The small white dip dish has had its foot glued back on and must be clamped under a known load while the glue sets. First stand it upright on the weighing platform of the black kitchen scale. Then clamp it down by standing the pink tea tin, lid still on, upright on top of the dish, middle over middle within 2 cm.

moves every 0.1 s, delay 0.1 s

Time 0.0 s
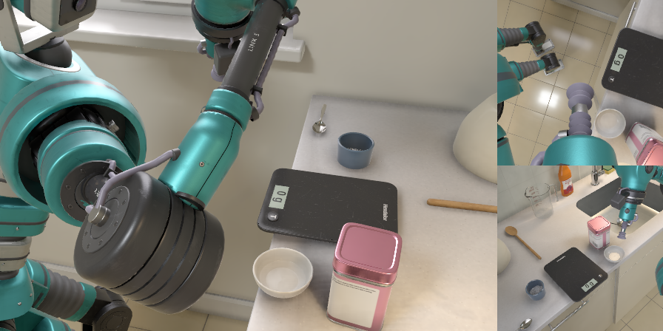C536 R491572401492588548595492531040e481572323

hold
Re497498499
Re491493498
Re486489497
Re483487496
R500501499e484488497
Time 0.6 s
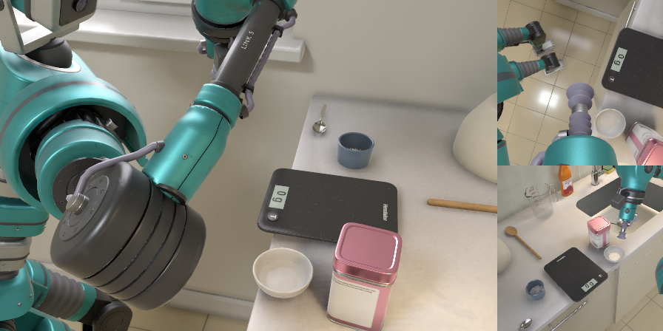C536 R491572401492588548595492531040e475567321

R501503498498502498500
R503507496497506496500
R505512492495510494500
R507517488492512492500
R507519487491514492500
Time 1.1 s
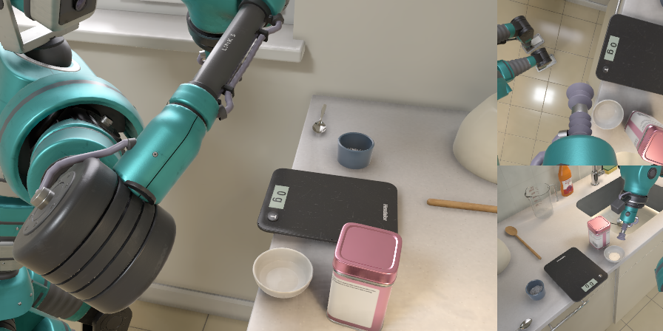C536 R493577397506591540597485519040e470567319

R507520486491515491500
R508520486491515491500e482497495
R508520486492515492500
R508522485492516492500
R509523484492516492500
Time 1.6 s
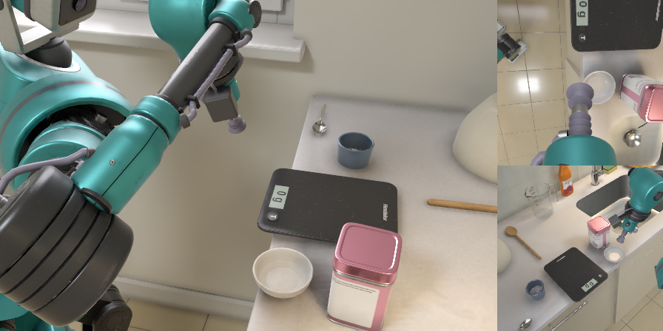C536 R497589390530593520595471493040e462566317

R509523484493517493500
R509523484495518493500
R509525483496518494500
R510527482498518496500
R511527481501519498500
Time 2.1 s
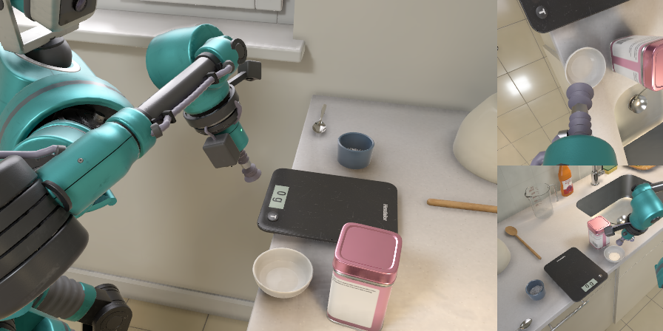C536 R503603380544590499584459466040e455564317

R511528481503519500500
R510531481504518503500
R511534484505515506500
R510533489505510511500
R508530493504506513500
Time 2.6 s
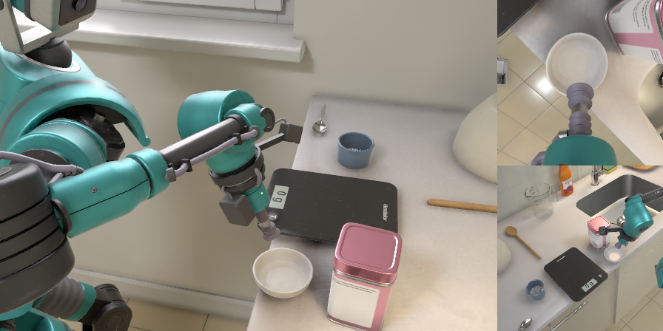C536 R509621371533594495574470439040e456565316

R505521496502503511500
R502511499501501507500
R501504500
hold
R500500500
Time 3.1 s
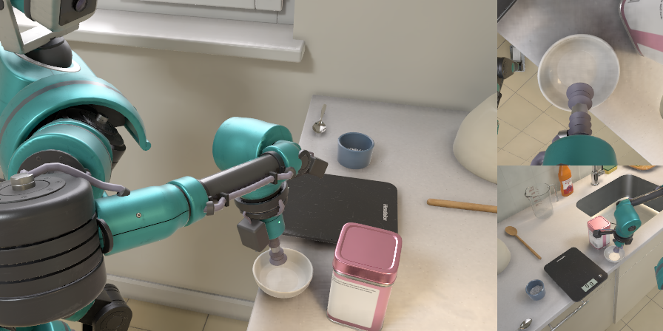C536 R510627370522597496575480436040e461566317

hold
hold
Re500491504
Re499483507
Re499484507
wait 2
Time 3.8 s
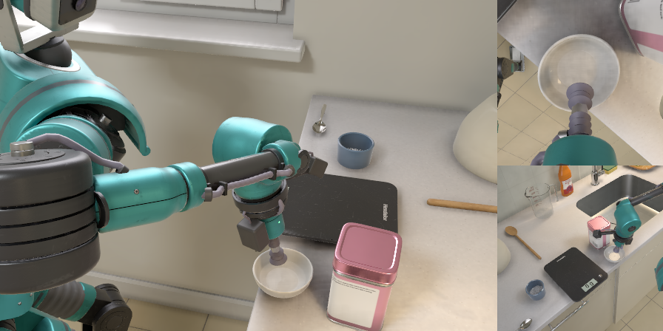C536 R510627370522597496575480437040e460561319

R501503500501500503500
R502506501501500506500
R503511501502499510500
R503516500503500513500
R503519500502500512500
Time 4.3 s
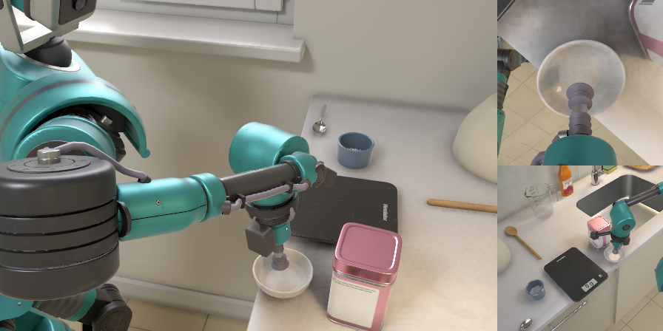C536 R512632371508600499577493436040e466564319

R502518500501500509460
R501514500501500504500
R500510500
R500505500
hold
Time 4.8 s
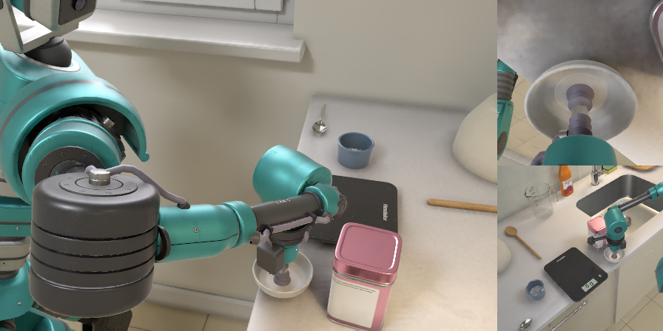C536 R512638371500600500577500436000e471568319

hold
R500497500
R500491500
R501479501
R502471503
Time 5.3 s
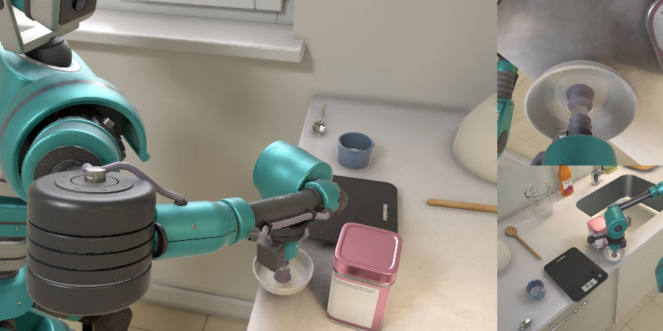C536 R512633371500600500577500436000e470566319

R503474505
R505483506
R504492504
hold
hold
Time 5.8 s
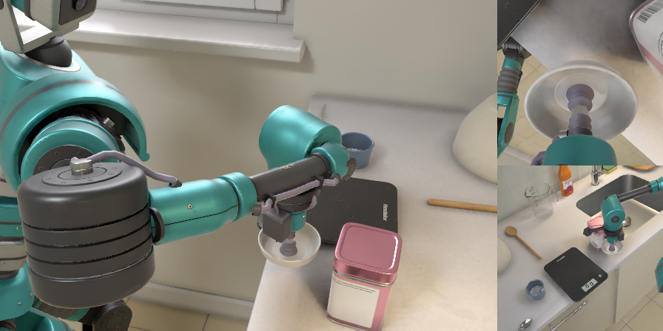C536 R514625373500600500577500436000e470565320

hold
hold
Re499489505
Re498481508
hold
hold
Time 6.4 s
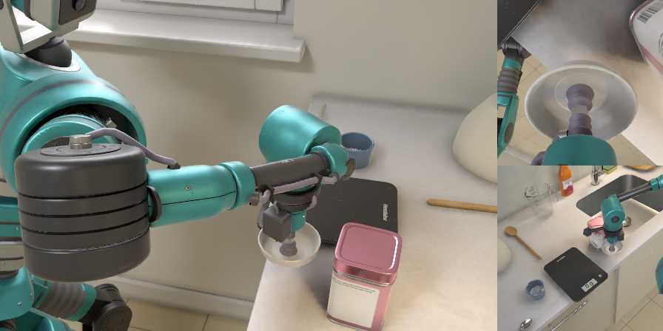C536 R514625373500600500577500436000e470561322

hold
R504499507e508500504
R510499515
R519499526
R525499534
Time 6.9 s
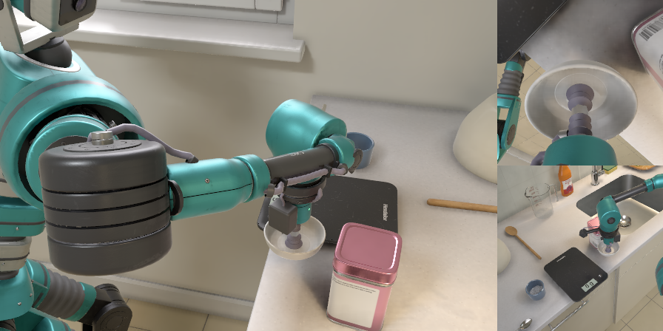C536 R518625379500600500577500436000e478564324

R526500535e540509522
R524501532e531488530
R523502532e527479536
R525504536
R527507538
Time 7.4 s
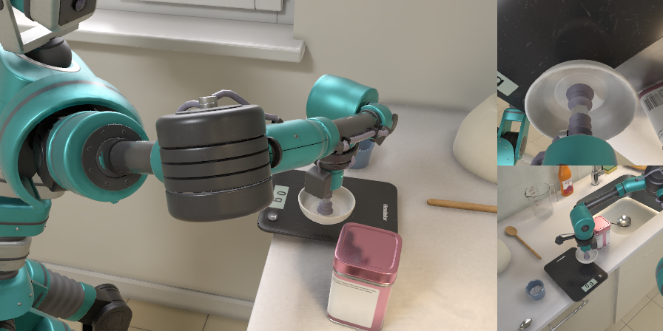C536 R532626398500600499577500436000e497559342

R521507530
R513505519
R506502509
hold
hold
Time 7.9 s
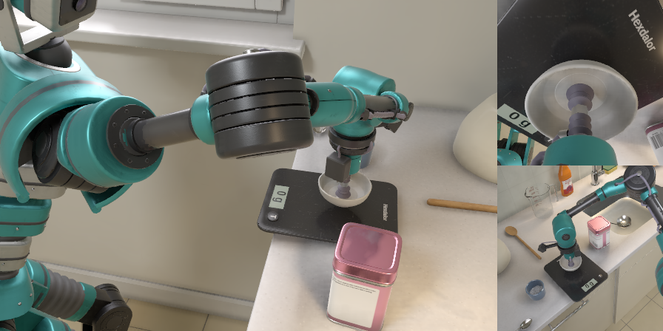C536 R538629408500600500577500436000e503557353

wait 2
R500504500
R500509500
R500509500
R500507500
R500506500
